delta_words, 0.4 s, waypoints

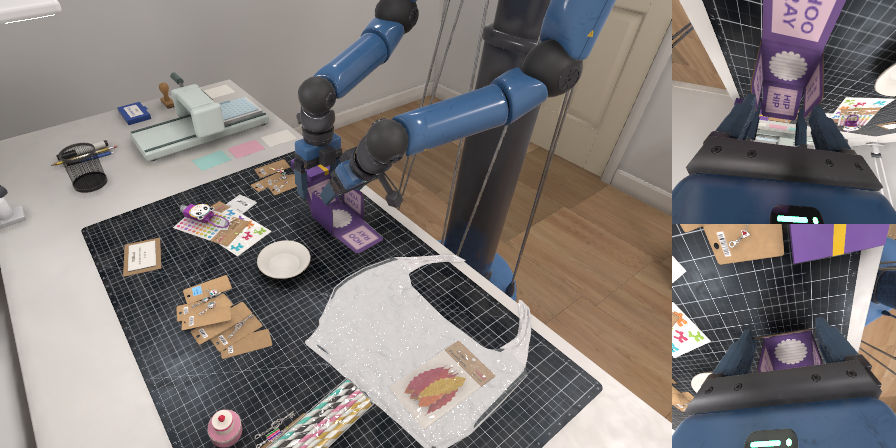R -45 634 877, -1 100 1, 80 1 60, 84. L 9 598 805, -34 82 46, -81 0 -59, 76. Base. Camera 691, -1 65 76, 100 1 0

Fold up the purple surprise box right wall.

R left 1 down 1 away 1 tipaway 0 open 10 L right 2 down 5 tipaway 0
